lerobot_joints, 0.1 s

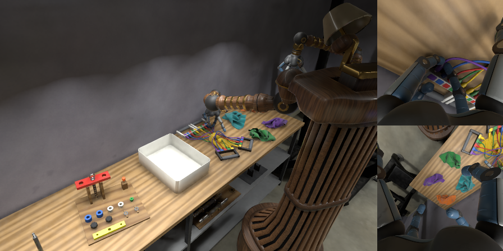R joints 42 103 -69 120 112 -101 55, 517 -108 504, 0 0 -100, 89 46 0, 163, tips 0 -148 155, 80 0 179, 0 35 132, -80 0 179. L joints 44 71 -101 71 74 -77 59, 761 344 18, -4 5 -100, -89 -45 1, 163, tips 0 148 155, 11 15 178, 0 -34 132, -11 14 178. Torso joints 399. Base. Camera -903 1095 1170, 80 -26 -54, -28 -96 5
{"right_j1.pos": 42.0, "right_j2.pos": 103.4, "right_j3.pos": -68.7, "right_j4.pos": 120.4, "right_j5.pos": 112.4, "right_j6.pos": -100.9, "right_j7.pos": 55.3, "right_grip.pos": 83, "right_thumb_x.pos": 0.0, "right_thumb_y.pos": -148.0, "right_thumb_z.pos": 154.8, "right_index_x.pos": 80.2, "right_index_y.pos": 0.1, "right_index_z.pos": 178.5, "right_middle_x.pos": 0.2, "right_middle_y.pos": 34.5, "right_middle_z.pos": 131.9, "right_ring_x.pos": -79.6, "right_ring_y.pos": 0.2, "right_ring_z.pos": 178.9, "left_j1.pos": 43.7, "left_j2.pos": 71.5, "left_j3.pos": -101.3, "left_j4.pos": 71.2, "left_j5.pos": 74.3, "left_j6.pos": -76.9, "left_j7.pos": 58.6, "left_grip.pos": 83, "left_thumb_x.pos": 0.0, "left_thumb_y.pos": 148.3, "left_thumb_z.pos": 155.0, "left_index_x.pos": 11.5, "left_index_y.pos": 15.2, "left_index_z.pos": 177.9, "left_middle_x.pos": 0.1, "left_middle_y.pos": -34.2, "left_middle_z.pos": 132.2, "left_ring_x.pos": -11.3, "left_ring_y.pos": 14.3, "left_ring_z.pos": 177.8, "t1.pos": 399.2, "forward.pos": 0.0, "left.pos": 0.0, "turn_left.pos": 0.0}

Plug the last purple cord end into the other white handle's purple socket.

{"right_j1.pos": 42.0, "right_j2.pos": 103.4, "right_j3.pos": -68.7, "right_j4.pos": 120.4, "right_j5.pos": 112.5, "right_j6.pos": -100.9, "right_j7.pos": 55.3, "right_grip.pos": 83, "right_thumb_x.pos": 0.0, "right_thumb_y.pos": -148.0, "right_thumb_z.pos": 154.8, "right_index_x.pos": 80.0, "right_index_y.pos": -0.3, "right_index_z.pos": 178.7, "right_middle_x.pos": 0.2, "right_middle_y.pos": 34.7, "right_middle_z.pos": 132.1, "right_ring_x.pos": -79.7, "right_ring_y.pos": 0.3, "right_ring_z.pos": 179.3, "left_j1.pos": 44.5, "left_j2.pos": 72.1, "left_j3.pos": -102.7, "left_j4.pos": 73.9, "left_j5.pos": 73.5, "left_j6.pos": -76.2, "left_j7.pos": 61.5, "left_grip.pos": 84, "left_thumb_x.pos": 0.0, "left_thumb_y.pos": 148.4, "left_thumb_z.pos": 154.9, "left_index_x.pos": -6.4, "left_index_y.pos": 0.9, "left_index_z.pos": 168.2, "left_middle_x.pos": 0.1, "left_middle_y.pos": -33.7, "left_middle_z.pos": 132.7, "left_ring_x.pos": 6.3, "left_ring_y.pos": -1.3, "left_ring_z.pos": 168.0, "t1.pos": 399.3, "forward.pos": 0.1, "left.pos": 0.1, "turn_left.pos": 0.0}
